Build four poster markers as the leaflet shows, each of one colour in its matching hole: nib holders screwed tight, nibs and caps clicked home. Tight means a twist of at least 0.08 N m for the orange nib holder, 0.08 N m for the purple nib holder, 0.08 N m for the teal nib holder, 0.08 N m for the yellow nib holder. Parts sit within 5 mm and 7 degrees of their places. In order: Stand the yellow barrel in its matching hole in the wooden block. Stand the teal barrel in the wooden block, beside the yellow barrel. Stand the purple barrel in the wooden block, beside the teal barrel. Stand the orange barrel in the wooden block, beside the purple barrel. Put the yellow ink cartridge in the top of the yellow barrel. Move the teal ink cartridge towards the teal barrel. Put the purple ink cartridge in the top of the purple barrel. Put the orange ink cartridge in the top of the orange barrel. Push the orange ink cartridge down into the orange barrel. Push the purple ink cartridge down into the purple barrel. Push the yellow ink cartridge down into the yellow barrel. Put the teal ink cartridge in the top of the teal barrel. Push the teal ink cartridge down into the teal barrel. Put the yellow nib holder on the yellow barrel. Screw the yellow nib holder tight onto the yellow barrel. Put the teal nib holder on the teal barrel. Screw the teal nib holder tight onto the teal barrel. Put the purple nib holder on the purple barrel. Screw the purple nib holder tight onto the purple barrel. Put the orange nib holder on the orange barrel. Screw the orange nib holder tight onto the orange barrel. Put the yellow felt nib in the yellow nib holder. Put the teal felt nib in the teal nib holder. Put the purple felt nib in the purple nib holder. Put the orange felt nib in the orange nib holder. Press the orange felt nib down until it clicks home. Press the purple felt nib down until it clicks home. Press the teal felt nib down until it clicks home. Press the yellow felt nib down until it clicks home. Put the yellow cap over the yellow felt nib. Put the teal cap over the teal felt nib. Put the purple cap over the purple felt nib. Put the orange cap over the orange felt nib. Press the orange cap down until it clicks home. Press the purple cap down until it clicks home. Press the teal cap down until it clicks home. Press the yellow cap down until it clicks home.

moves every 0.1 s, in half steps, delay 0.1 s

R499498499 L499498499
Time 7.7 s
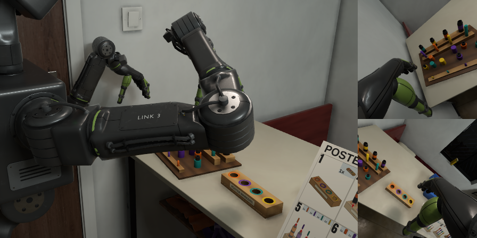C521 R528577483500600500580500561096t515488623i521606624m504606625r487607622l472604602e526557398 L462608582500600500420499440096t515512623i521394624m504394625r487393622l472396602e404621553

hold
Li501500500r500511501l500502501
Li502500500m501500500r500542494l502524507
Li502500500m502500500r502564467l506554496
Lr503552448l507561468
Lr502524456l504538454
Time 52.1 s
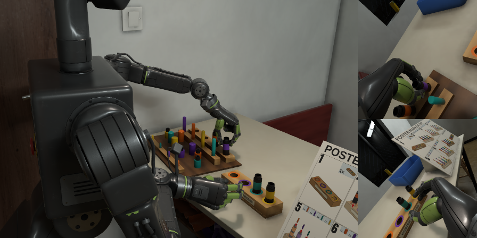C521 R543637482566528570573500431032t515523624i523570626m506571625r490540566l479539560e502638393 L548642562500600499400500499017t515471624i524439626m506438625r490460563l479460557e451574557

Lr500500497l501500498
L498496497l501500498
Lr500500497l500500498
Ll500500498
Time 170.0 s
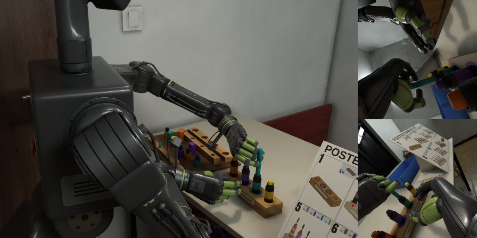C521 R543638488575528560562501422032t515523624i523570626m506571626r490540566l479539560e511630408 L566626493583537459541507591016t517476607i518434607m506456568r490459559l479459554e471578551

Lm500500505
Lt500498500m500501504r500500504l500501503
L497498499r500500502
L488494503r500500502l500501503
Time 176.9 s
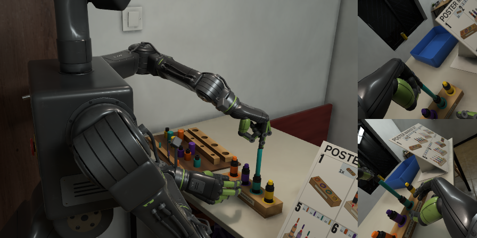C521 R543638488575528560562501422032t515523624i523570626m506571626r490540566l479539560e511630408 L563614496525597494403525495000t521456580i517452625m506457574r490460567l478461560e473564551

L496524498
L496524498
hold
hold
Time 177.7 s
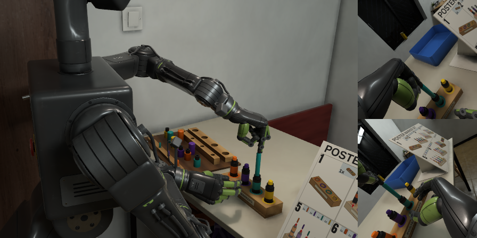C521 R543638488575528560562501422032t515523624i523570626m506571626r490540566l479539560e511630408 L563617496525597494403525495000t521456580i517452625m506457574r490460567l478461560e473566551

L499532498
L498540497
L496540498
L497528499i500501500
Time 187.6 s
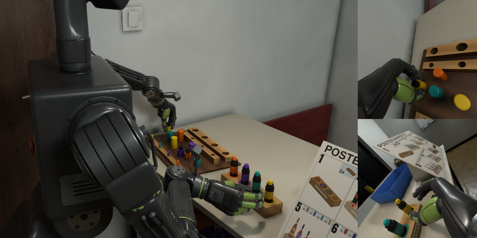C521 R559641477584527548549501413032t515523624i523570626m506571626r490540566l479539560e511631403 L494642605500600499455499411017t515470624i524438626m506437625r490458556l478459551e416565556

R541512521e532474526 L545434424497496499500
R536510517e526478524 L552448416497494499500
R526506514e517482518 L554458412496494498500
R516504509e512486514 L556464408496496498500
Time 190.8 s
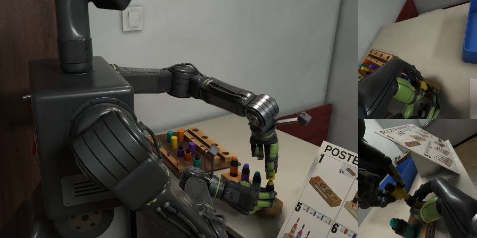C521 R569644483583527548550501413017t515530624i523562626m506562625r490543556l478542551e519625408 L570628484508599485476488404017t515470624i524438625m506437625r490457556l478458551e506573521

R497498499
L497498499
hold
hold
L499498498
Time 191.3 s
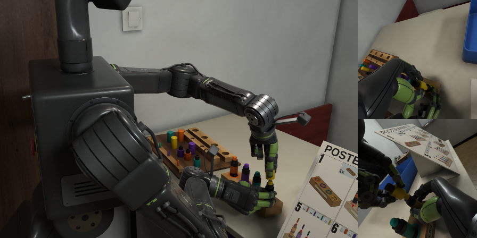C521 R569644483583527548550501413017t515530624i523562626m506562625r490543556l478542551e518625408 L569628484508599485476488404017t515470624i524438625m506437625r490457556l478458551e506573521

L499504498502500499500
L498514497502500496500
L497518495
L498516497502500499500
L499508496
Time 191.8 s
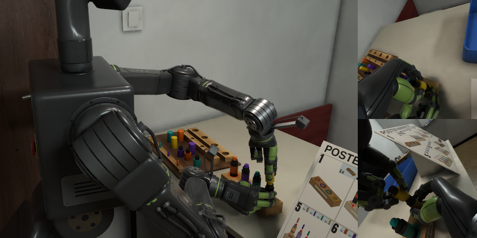C521 R569644483583527548550501413017t515530624i523562626m506562625r490543556l478542551e518625408 L569631484510599486476489404017t515470624i524438625m506437625r490457556l478458551e505575521

L501502494
L503498493504500502500
L503500493513500508500
L503500493518500512500
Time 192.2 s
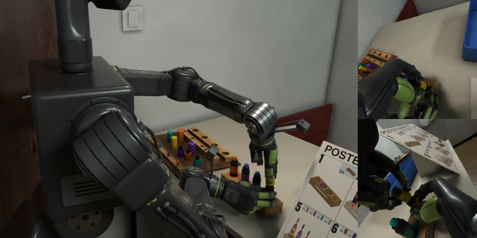C521 R569644483583527548550501413017t515530624i523562626m506562625r490543556l478542551e518625408 L570632483508599489476491403017t515470624i524438625m506437625r490457556l478458551e507575517

L502500492521498513500
L501500494516500509500
L501500497508500504500
L497500499
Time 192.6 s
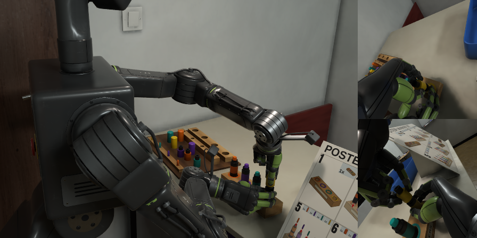C521 R569644483583527548550501413017t515530624i523562626m506562625r490543556l478542551e518625408 L570633483501600501476501403017t515470624i524439625m506437625r490457556l478458551e511574511

L497500499
hold
hold
L499500498500544500500e484486537
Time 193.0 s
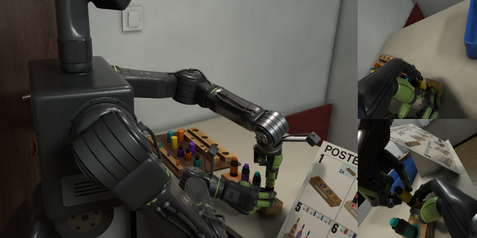C521 R569644483583527548550501413017t515530624i523562626m506562625r490543556l478542551e518625408 L570633483500600502476502403017t515470624i524439625m506437625r490457556l478458551e511575511

L499500498500590500500
L496500501500608500500
L496500501500608500500e445482586
L497500499498608501500
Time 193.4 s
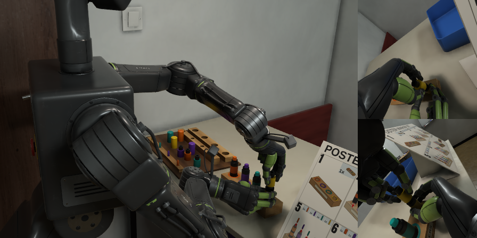C521 R569644483583527548550501413017t515530624i523562626m506562625r490543556l478542551e518625408 L570633483500600501419501442017t515470624i525439625m506437625r490457556l478458551e502570527

L497500499498608501500e446480566
L497500499499600498500
L496502498499592498500e466476535
L497502499500582500500
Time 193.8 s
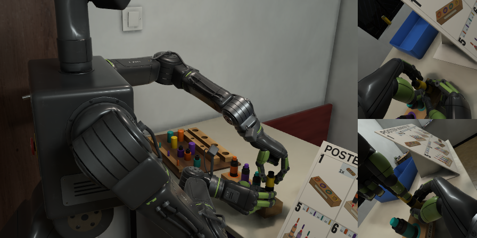C521 R569644483583527548550501413017t515530624i523562626m506562625r490543556l478542551e518625408 L570633483500600499401500512017t515470624i525438625m506437625r490457556l478458551e492566538

L499500498500572500500
L499500498498564501500
L500500500498562501500
L500500500500564500500
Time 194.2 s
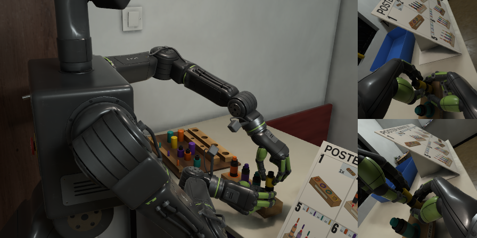C521 R569644483583527548550501413017t515530624i523562626m506562625r490543556l478542551e518625408 L570633483499600499418500558017t516470624i525438625m506437625r490457556l478458551e491565539

L499500498500564500500e510562486
L499500498500566500500e515576475
L499500498498578501500t501482495i497511497m500507498e529576454
L500500500498594501500
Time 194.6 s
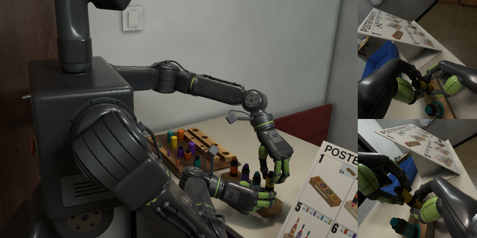C521 R569644483583527548550501413017t515530624i523562626m506562625r490543556l478542551e518625408 L570633483499600499458500591017t516470624i524438625m506437625r490457556l478458551e494579534

L499502498498600501500
L501502497500594500500
L499502498502578499500t501488496i499508497m500505498
L499500498503546501500t500497499i500502499m500501499
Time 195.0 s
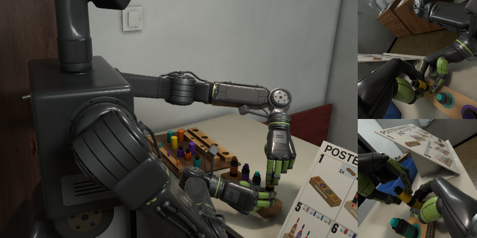C521 R569644483583527548550501413017t515530624i523562626m506562625r490543556l478542551e518625408 L570633483499600498523502597017t515470624i524438626m506437625r490457556l478458551e507579516

Lt500502500i500498500m500498500
L497500499503496501500t500503500i500496500m500496500
L497498499502476499500t500506500i500492500m500494500r500501501l500500501
L498498501502446499500t500506500m500494500r500502504l500501504e458510570
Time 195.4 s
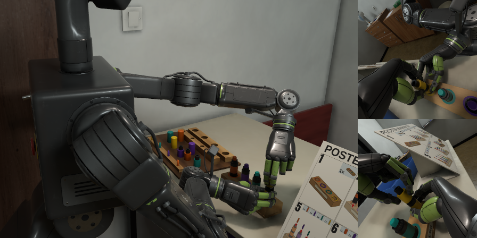C521 R569644483583527548550501413017t515530624i523562626m506562625r490543556l478542551e518625408 L570633483498600499523501597025t515473624i524433626m506433625r490457556l478458551e507579516

L499498503503422498500t500503500i500496500m500497500l500501503
L498498501502408499500r500501507l501502505
Rt503530488i498483493 L496496498501406497500i500501500m500501500l501500503
L497496495499408498500l500500503e448488559
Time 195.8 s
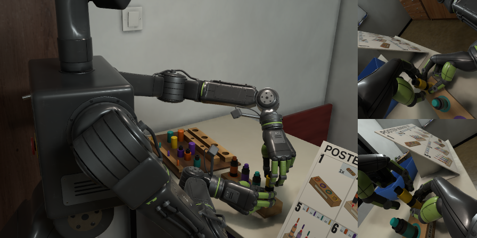C521 R569644483583527548550501413017t515530624i523562626m506562625r490543556l478542551e518625408 L570634484499600501461499592032t515477624i524429626m506430625r490459563l478460556e494581533

L498496494499416498500r500500502l500500502
L498496497500420500500r500500502e476488526
L498498497500420500500l501500501e481520511
L498498497499420498500r500501501l501500501e485552496
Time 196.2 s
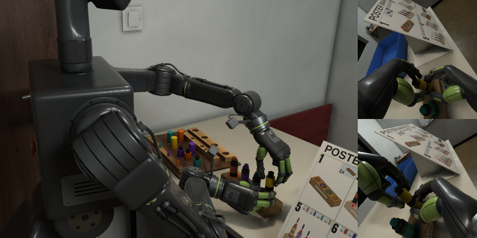C521 R569644483583527548550501413017t515530624i523562626m506562625r490543556l478542551e518626408 L569633483499600501416499553031t515476624i524430626m506430625r490459565l478460558e488579539

L499498496499418498500e494568480
L501498497500408500500
L501498497501400502500l500501501
L502496496502394499500
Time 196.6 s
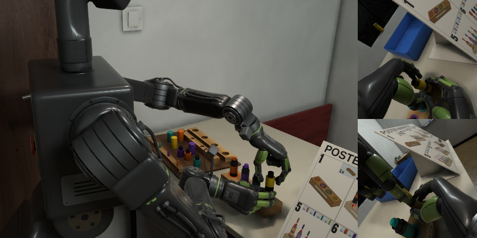C521 R569644483583527548550501413017t515530624i523562626m506562625r490543556l478542551e518625408 L569633483499600499400499490031t515476624i524430626m506430625r490460566l479461559e490590534

L499500496503390501500t500495500i500506500m500505500e555514431
L499500496501390502500
L501498497501394502500t500495500i500506500m500505500e556504416
L498498497503430501500t500496500i500506500m500505500
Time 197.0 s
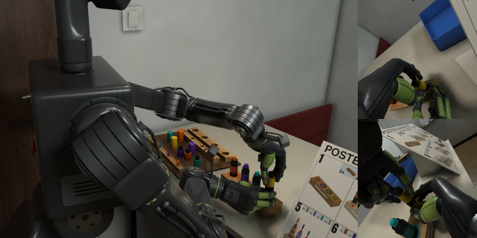C521 R569644483583527548550501413017t515530624i523562626m506562625r490543556l478542551e518625408 L570633483500600499437499422022t515472624i524436626m506435625r490460566l478461560e501593518

L498496497503472501500t500496500i500506500m500500499
L497498499t500498499i499502499m500502499
Lt501491497i499504498m500504498r500499499l501499498
L497498499501506502500t502487496i498506497m500507498r500500497
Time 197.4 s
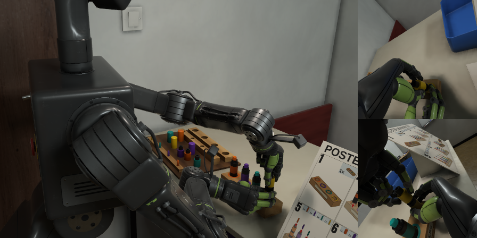C521 R569644483583527548550501413017t514530624i523562626m506562625r490543556l478542551e518625408 L570633483500600500447500415019t515471624i524438626m506436625r490460566l478461559e503593515

L499498498501542502500t502488497i499506498m500506498l501499497
L499498498500584500500i499507498r500500497
L497498499500606500500t501488497r500500497l501500498e448484584
L496498501500610500500t500486496i499508498m500506498r500500497l500500498
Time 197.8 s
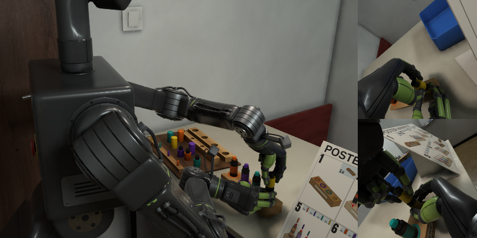C521 R569644483583527548550501413017t515530624i523562626m506562625r490543556l478542551e518626408 L570634483499600501412499452018t516470624i524438625m506437625r490460562l479460556e496591527

L497500499498610501500t500484495i498509497m500507497r500500497l500500498
L499498498498612501500r500499497l500500498e459468554
L499498498498602501500t501484495r500499497l500499498
L499498498497590499500l500499498e489474520
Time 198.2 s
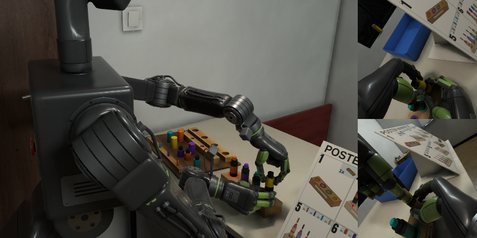C521 R569644483583527548550501413017t514530624i523562626m506562625r490543556l478542551e518626408 L569634483498600501404498529017t515470624i524438625m506437625r490459559l479460554e488585538

L499498498497584499500
L500498500499580498500r500499498l500499498
L500498500499580498500
L499498498500584500500
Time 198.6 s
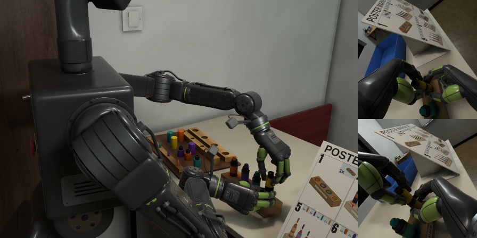C521 R569644483583527548550501413017t514530624i523562626m506562625r490543556l478542551e518626408 L570634483499600500437499578017t516470624i524438625m506437625r490459556l478458551e490584536

L499498498500592500500r500498499
L499498498500598500500
L499498498500598500500
L501498497502592499500t500486496i499508498m499506498e573464404
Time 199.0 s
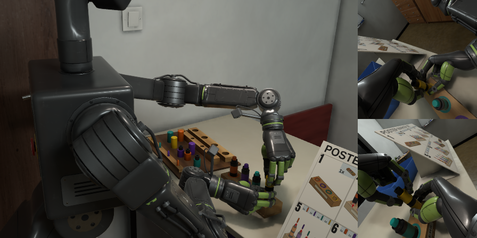C521 R569644483583527548550501413017t514530624i523562626m506562625r490543556l478542551e518626408 L570634483499600500502500600017t516470624i524438625m506437625r490457555l478458551e502583523

L499498498502564499500t500494498i500503499m500502499
L498496501500528500500t500501500i500499500m500499500
L497498502500502500500t500503500i500497500m501497500
L498496501502486499500t500504500i499495500m500496500
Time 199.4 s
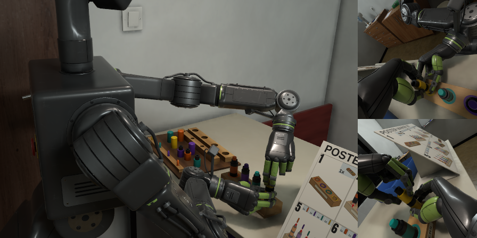C521 R569644483583527548550501413017t515530624i523562626m506562625r490543556l478542551e518625408 L570633483499600499529501596021t516472624i524436626m506435625r490457555l478458551e508579514

L498498501502456499500t500505500i499493500m500495500r500500503l500501503
L500498500502422499500i500495500r500502506
L498498501500406500500t500502500r500504505l501502506e433518587
L497496499499404498500r500502505l500501503
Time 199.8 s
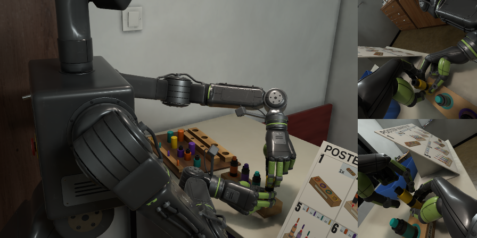C521 R569644483583527548550501413017t515530624i523562626m506562625r490543556l478542551e518625408 L570633484499600501482499598031t516476624i524430626m506430625r490459560l478460554e498583528

L496498498499408498500r499499504l500500503e445496562
L497498495499414498500r500499503l500500502
L497496495499420498500r500500502
L497498495498420501500e480510514
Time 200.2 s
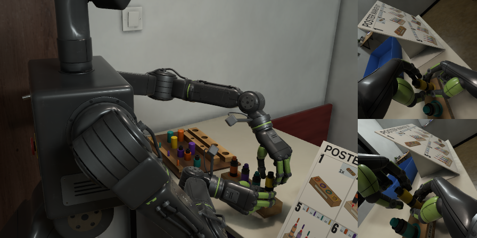C521 R569644483583527548550501413017t515530624i523562626m506562625r490543556l478542551e518625408 L570634483500600501426499568031t515476624i524430626m506430625r490459564l478460558e489581539

L498498494498418501500r500501501l501500501e485546496
L499500496500416500500r500500501e494570477
L501498497502406499500r500500501e507568461
L499498498500396500500t500496501i500505500m500504501l500501501
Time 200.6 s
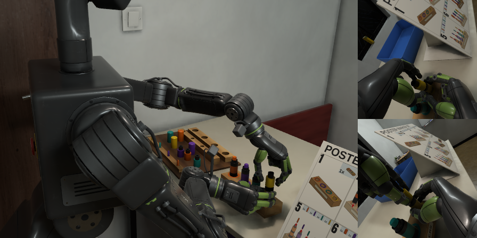C521 R569644483583527548550501413017t515530624i523562626m506562625r490543556l478542551e518625408 L569634483499600500401499511031t515476624i524430626m506430625r490460566l479460559e487592535

L501498497500390500500i500506500
L501500497503394501500t499496500i500506500m500505500
L499498496503430501500t499494500i500506500m500506500
L498498497503472501500t500494500i500506500m500506500
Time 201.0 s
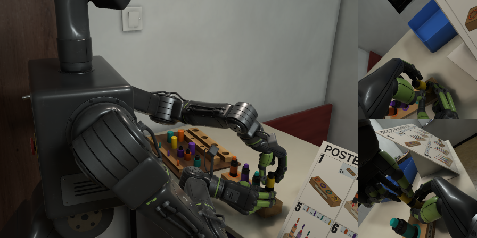C521 R569644483583527548550501413017t515530624i523562626m506562625r490543556l478542551e518625408 L570633482500600500416500446021t515472625i524436626m506435626r490460566l478461560e495598523

Lt500499500i499502500m500501500
Lt501493498i499503499m500503498r500500499
Lt502486495i498506497m500506496r500500497l501500497
Lt502482494i499509497m499509496
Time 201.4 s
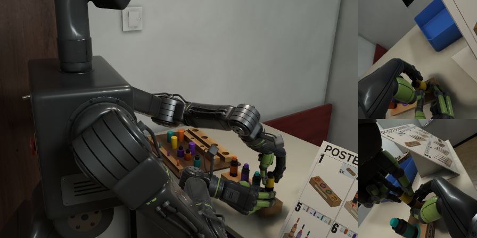C521 R569644483583527548550501413017t514530624i523562625m506562625r490543556l478542551e518625408 L570633483500600500418500443019t515470625i524438626m507436626r490460565l479461559e496598522

Lr500500497
L499500498i499510497m499509497r500500497l501499497
Li498510497
Lr500500497
Lt501483495r500500497l500500498
hold
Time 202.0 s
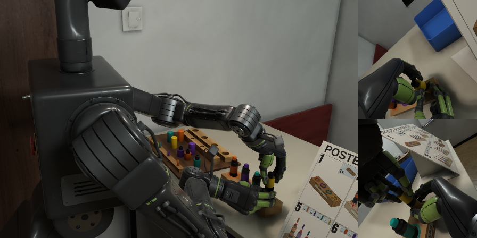C521 R569644483583527548550501413017t514530624i523562625m506562625r490543556l478542551e518625408 L570634483500600501418500443017t515470624i524438626m506437625r490460560l479460554e496598522

L499500498498520501500r500499497l500500498
L497502499498564501500e469488547
L497502499500596500500
L496502501500608500500r499499499l500499499
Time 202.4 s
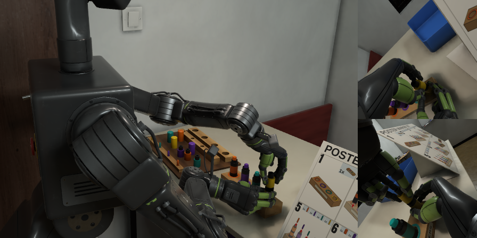C521 R569644483583527548550501413017t515530624i523562625m506562625r490543556l478542551e518625408 L570634482499600500404499471017t515470624i524438625m505437625r491459557l479460552e491596530

L497500499500606500500e471466549
L497500499500596500500
L499500498499588498500r500498499l500499499
L500500500497586499500
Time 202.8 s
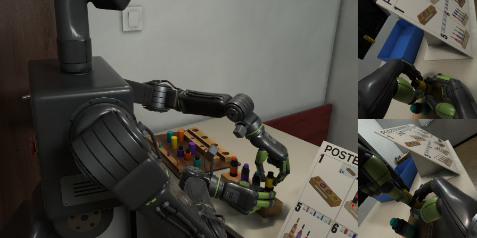C521 R569644483583527548550501413017t514530624i523562625m506562625r490543556l478542551e518626408 L569634483499600501409499542017t515470624i524438625m505437625r490458556l479459551e487590537

L500500500498586501500
L500502500500588500500
L500500500500594500500
L500500500500598500500
